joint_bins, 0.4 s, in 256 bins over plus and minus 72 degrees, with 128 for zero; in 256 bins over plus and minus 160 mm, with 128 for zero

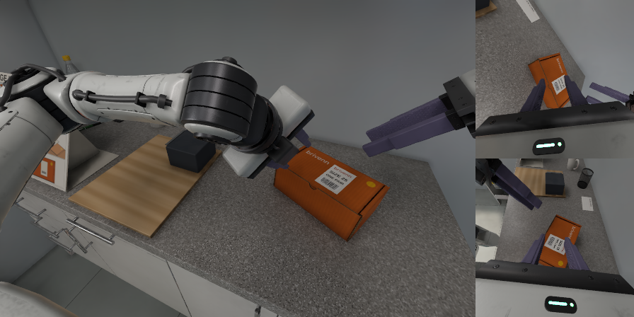R joints 106 36 -91 75 129 -70 -45, 563 -62 227, 8 67 -74, 99 -12 0, 50. L joints 97 40 -79 131 55 -85 145, 496 76 201, 74 -20 -64, 49 -49 72, 50. Torso joints 373. Base. Head 25 38. Camera 148 37 445, 71 33 -62, 42 -91 0

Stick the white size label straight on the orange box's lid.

done
